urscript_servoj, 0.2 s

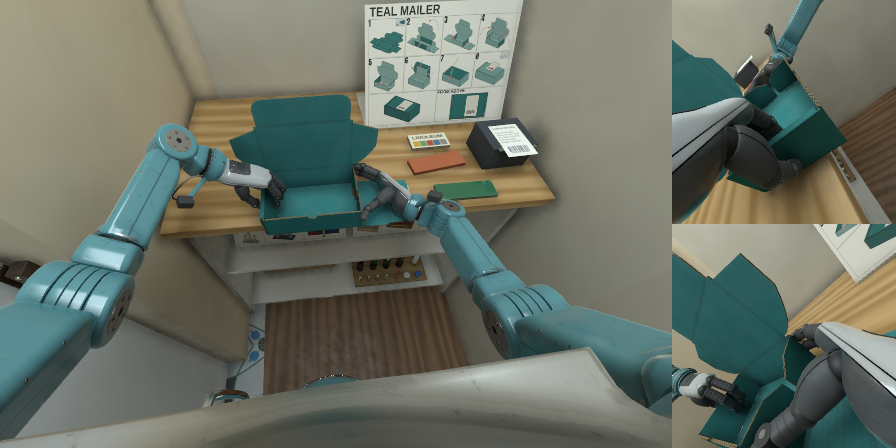R joints 27 10 -7 51 113 -58 -18, 541 -102 889, -4 100 2, 100 4 -4, 96, tips 16 -34 108, 26 120 115, 4 116 124. L joints 48 11 -26 58 68 -80 -73, 542 93 872, 2 -15 -99, -7 99 -15, 15, tips 16 -34 123, 21 -63 125, 4 -65 124. Torso joints 352. Base. Head -8 57. Camera 121 -10 1395, 55 -8 -83, -14 -99 0
servoj([0.4699, 0.1732, -0.1158, 0.8920, 1.9775, -1.0163, -0.3169]) # right
rq_move(0) # right
set_thumb([0.016, -0.034, 0.108]) # right
set_index([0.026, 0.120, 0.115]) # right
set_middle([0.004, 0.116, 0.124]) # right
servoj([0.8404, 0.1981, -0.4553, 1.0188, 1.1943, -1.3931, -1.2700]) # left
rq_move(216) # left
set_thumb([0.016, -0.034, 0.123]) # left
set_index([0.021, -0.063, 0.125]) # left
set_middle([0.004, -0.065, 0.124]) # left
set_torso([0.352])
set_base([0.000, 0.000, 0.0000])
set_head([-0.1374, 0.9871])

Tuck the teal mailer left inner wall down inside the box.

servoj([0.5048, 0.1416, -0.0781, 0.7597, 2.0354, -1.1014, -0.4173]) # right
set_thumb([0.015, -0.031, 0.110]) # right
set_index([0.025, 0.121, 0.115]) # right
set_middle([0.004, 0.111, 0.125]) # right
servoj([0.8463, 0.1983, -0.4557, 1.0035, 1.1913, -1.3930, -1.2763]) # left
rq_move(255) # left
set_thumb([0.016, -0.058, 0.113]) # left
set_index([0.020, -0.043, 0.117]) # left
set_middle([0.004, -0.054, 0.120]) # left
set_head([-0.1344, 0.9871])
